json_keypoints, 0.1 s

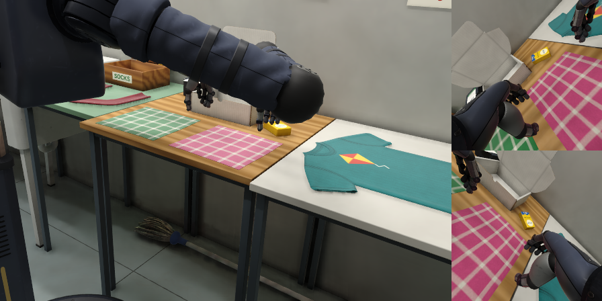R 558 -171 100, -1 0 -100, 92 38 0, 56, tips 15 11 124, 21 82 126, 4 83 125, -12 83 122, -27 85 110. L 513 61 100, 0 0 -100, -100 3 0, 56, tips 15 -11 124, 21 -82 126, 4 -83 125, -12 -83 122, -27 -85 110. Base. Camera -253 -834 445, 65 65 -39, 72 -69 6
{"right": {"points": [558.5, -171.3, 220.1, 522.6, -185.3, 100.2, 592.8, -156.2, 99.9], "thumb": [15.1, 11.4, 124.4], "index": [21.0, 82.1, 125.6], "middle": [4.0, 82.6, 125.4], "ring": [-12.4, 82.9, 121.7], "little": [-27.5, 85.1, 109.7]}, "left": {"points": [513.2, 60.8, 220.2, 475.2, 62.4, 100.2, 551.4, 60.1, 100.3], "thumb": [15.2, -11.0, 124.4], "index": [21.0, -81.7, 125.6], "middle": [4.1, -82.7, 125.3], "ring": [-12.4, -83.0, 121.6], "little": [-27.5, -85.1, 109.7]}, "base": [0.0, 0.0, 0.000]}

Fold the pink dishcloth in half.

{"right": {"points": [556.7, -167.4, 208.8, 524.9, -180.3, 88.8, 588.4, -154.1, 88.8], "thumb": [15.1, 15.8, 124.4], "index": [21.0, 79.6, 125.6], "middle": [4.0, 79.8, 125.3], "ring": [-12.5, 79.2, 121.7], "little": [-27.5, 82.2, 109.5]}, "left": {"points": [513.6, 56.6, 209.6, 479.4, 58.0, 89.6, 548.2, 55.9, 89.7], "thumb": [15.2, -15.2, 124.4], "index": [21.0, -79.0, 125.6], "middle": [4.1, -81.3, 125.3], "ring": [-12.4, -79.3, 121.6], "little": [-27.5, -82.4, 109.4]}}
